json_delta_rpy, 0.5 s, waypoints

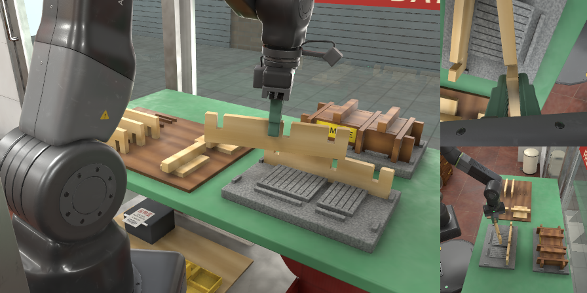R 368 -268 150, 0 3 -100, -99 14 0, 11. Base. Camera -330 -223 431, 90 7 -42, 8 -100 1

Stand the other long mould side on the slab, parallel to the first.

{"arm": {"position": {"x": -52.4, "y": -52.8, "z": -46.7}, "rotation": {"roll": 0.1, "pitch": 0.2, "yaw": -21.3}, "grip": 0.00}, "base": {"forward": -0.1, "left": 0.0, "turn_left": 0.0}}
